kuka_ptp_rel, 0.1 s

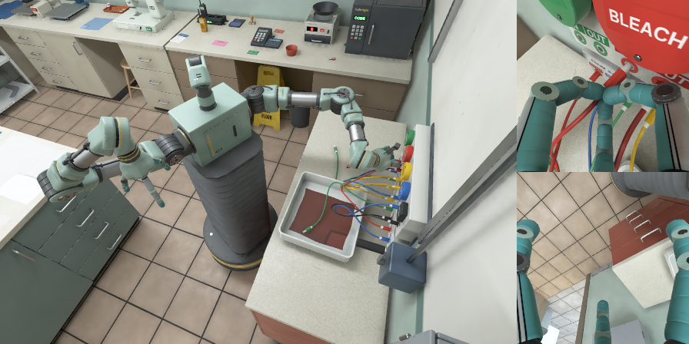R joints 164 69 -107 122 -111 164 114, 218 -345 441, 0 0 -100, 57 82 0, 142, tips 0 -82 147, 71 41 147, -71 41 147. L joints 96 44 -106 86 95 -135 -87, 594 492 210, 17 82 -54, 97 -5 23, 2, tips 0 9 130, 9 -2 134, -8 -1 134. Torso joints 429. Base. Camera 852 -349 1132, -51 33 -79, 63 77 -8

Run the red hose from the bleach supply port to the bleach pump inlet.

R: PTP_REL {A1 -0.08, A2 -0.03, A3 0.04, A4 -0.02, A5 0.02, A6 -0.06, A7 0.05}
L: PTP_REL {A1 -0.11, A2 -0.17, A3 0.21, A4 -0.59, A5 -0.39, A6 0.36, A7 -0.64}
L: GRIP(0.0)
